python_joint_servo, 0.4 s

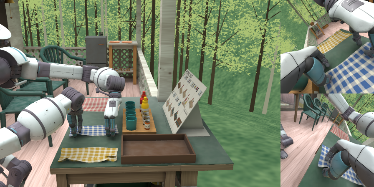R joints 103 37 -69 113 98 -73 -35, 587 34 27, -2 0 -100, -29 96 1, 31, tips 21 32 153, 30 83 154, 6 83 154. L joints 109 45 -73 99 94 -63 -25, 757 89 26, 0 0 -100, -28 96 0, 31, tips 21 -32 153, 30 -83 155, 6 -83 154. Torso joints 288. Base. Camera 1215 -1056 633, -24 92 -31, 97 26 1
right.servo_j([1.803, 0.639, -1.197, 1.977, 1.714, -1.277, -0.619])
right.gripper.move(0.031)
right.move_thumb(0.021, 0.032, 0.153)
right.move_index(0.030, 0.083, 0.154)
right.move_middle(0.006, 0.083, 0.154)
left.servo_j([1.908, 0.793, -1.275, 1.736, 1.644, -1.096, -0.438])
left.gripper.move(0.031)
left.move_thumb(0.021, -0.032, 0.153)
left.move_index(0.030, -0.083, 0.155)
left.move_middle(0.006, -0.083, 0.154)
torso.move(0.288)
base.move(0.000, 0.000, 0.000)

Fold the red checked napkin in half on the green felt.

right.servo_j([1.813, 0.665, -1.195, 1.975, 1.739, -1.282, -0.643])
right.move_index(0.030, 0.084, 0.154)
left.servo_j([1.917, 0.765, -1.275, 1.722, 1.634, -1.101, -0.421])
left.move_middle(0.006, -0.084, 0.154)
